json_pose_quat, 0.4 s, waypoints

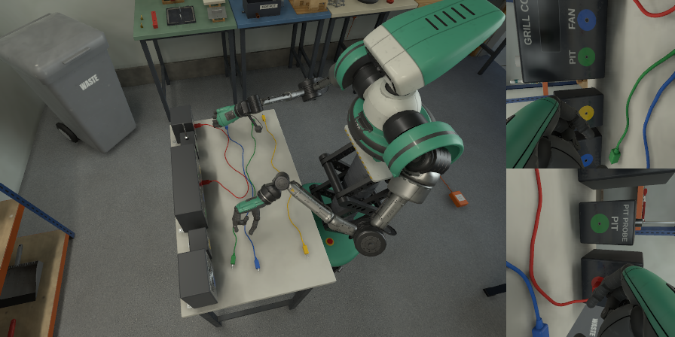R 584 -324 880, 29 -66 -70, 92 39 1, 21, tips 15 22 124, 15 72 125, 7 43 74, -10 40 66, -21 39 60. L 576 213 894, 27 66 -70, -92 39 1, 21, tips 15 -22 124, 15 -72 125, 7 -43 74, -10 -40 66, -22 -39 59. Base. Camera 620 569 1801, -12 -55 -83, -98 21 0
{"right": {"position": [0.584, -0.324, 0.880], "rotation": [0.326, 0.508, 0.769, -0.212], "gripper": 0.021, "thumb": [0.015, 0.022, 0.124], "index": [0.015, 0.072, 0.125], "middle": [0.007, 0.043, 0.074], "ring": [-0.010, 0.040, 0.066], "little": [-0.021, 0.039, 0.060]}, "left": {"position": [0.576, 0.213, 0.894], "rotation": [0.322, -0.510, 0.768, 0.218], "gripper": 0.021, "thumb": [0.015, -0.022, 0.124], "index": [0.015, -0.072, 0.125], "middle": [0.007, -0.043, 0.074], "ring": [-0.010, -0.040, 0.066], "little": [-0.022, -0.039, 0.059]}, "base": [0.000, 0.000, 0.000]}

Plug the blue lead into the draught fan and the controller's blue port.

{"right": {"position": [0.556, -0.317, 0.861], "rotation": [0.324, 0.631, 0.628, -0.319], "little": [-0.022, 0.039, 0.060]}, "left": {"position": [0.555, 0.297, 0.861], "rotation": [0.322, -0.630, 0.627, 0.327], "ring": [-0.010, -0.040, 0.065], "little": [-0.021, -0.039, 0.059]}}
